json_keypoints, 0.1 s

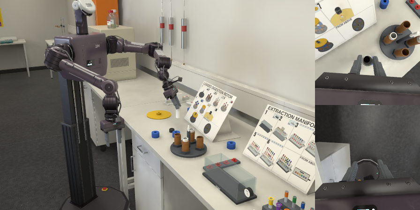R 556 -304 142, 0 0 -100, -37 -93 0, 53. L 616 206 194, 43 13 -89, 27 -96 0, 29. Base. Camera 1566 -1317 810, -56 77 -32, 81 58 -2
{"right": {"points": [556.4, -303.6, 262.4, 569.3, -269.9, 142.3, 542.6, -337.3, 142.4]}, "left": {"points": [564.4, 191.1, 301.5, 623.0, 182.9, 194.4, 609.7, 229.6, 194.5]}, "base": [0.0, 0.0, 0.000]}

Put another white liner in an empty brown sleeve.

{"right": {"points": [556.6, -303.7, 262.2, 569.4, -270.0, 142.1, 542.7, -337.4, 142.3]}, "left": {"points": [589.7, 147.9, 301.2, 645.6, 147.9, 194.5, 641.8, 167.5, 194.4]}, "base": [-0.2, 0.1, 0.000]}
